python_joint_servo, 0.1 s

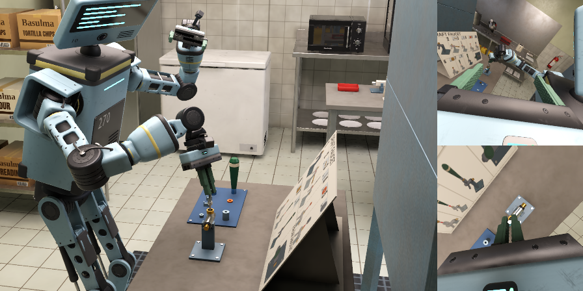R joints 77 48 -53 100 -129 103 72, 548 -352 181, 34 -24 -91, -58 -81 0, 7. L joints 68 48 -3 126 -64 67 12, 337 168 506, 21 -97 -12, -94 -23 25, 110. Torso joints 499. Base. Camera 875 -1691 823, -21 92 -35, 98 22 1
right.servo_j([1.342, 0.835, -0.921, 1.738, -2.254, 1.805, 1.256])
right.gripper.move(0.007)
left.servo_j([1.188, 0.837, -0.061, 2.207, -1.110, 1.176, 0.206])
left.gripper.move(0.110)
torso.move(0.499)
base.move(0.000, 0.000, 0.000)

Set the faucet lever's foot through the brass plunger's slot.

right.servo_j([1.333, 0.836, -0.925, 1.739, -2.260, 1.795, 1.256])
right.gripper.move(0.000)
